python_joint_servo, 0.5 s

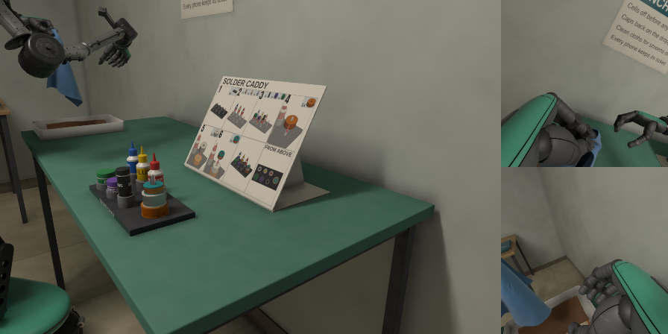R joints 7 32 15 95 83 -72 0, 482 -289 304, 1 76 -64, 99 8 12, 40, tips 14 19 124, 21 74 125, 4 75 125, -13 75 122, -28 77 109. L joints 57 39 -62 97 98 -33 36, 492 -58 405, -28 -84 -46, -94 34 -5, 0, tips 15 -43 124, 23 -51 126, 6 -48 126, -13 -47 122, -27 -49 109. Torso joints 458. Base. Camera -794 -1180 334, 93 22 -30, 24 -97 0
right.servo_j([0.121, 0.555, 0.265, 1.660, 1.447, -1.262, 0.004])
right.gripper.move(0.040)
right.move_thumb(0.014, 0.019, 0.124)
right.move_index(0.021, 0.074, 0.125)
right.move_middle(0.004, 0.075, 0.125)
right.move_ring(-0.013, 0.075, 0.122)
right.move_little(-0.028, 0.077, 0.109)
left.servo_j([0.993, 0.675, -1.082, 1.700, 1.707, -0.578, 0.627])
left.gripper.move(0.000)
left.move_thumb(0.015, -0.043, 0.124)
left.move_index(0.023, -0.051, 0.126)
left.move_middle(0.006, -0.048, 0.126)
left.move_ring(-0.013, -0.047, 0.122)
left.move_little(-0.027, -0.049, 0.109)
torso.move(0.458)
base.move(0.000, 0.000, 0.000)

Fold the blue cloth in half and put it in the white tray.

right.servo_j([0.157, 0.478, 0.228, 1.500, 1.530, -1.278, -0.070])
right.move_thumb(0.015, 0.020, 0.124)
left.servo_j([1.090, 0.769, -1.179, 1.847, 1.274, -0.546, 0.863])
left.move_thumb(0.020, -0.078, 0.105)
left.move_index(0.018, -0.030, 0.116)
left.move_middle(0.005, -0.037, 0.120)
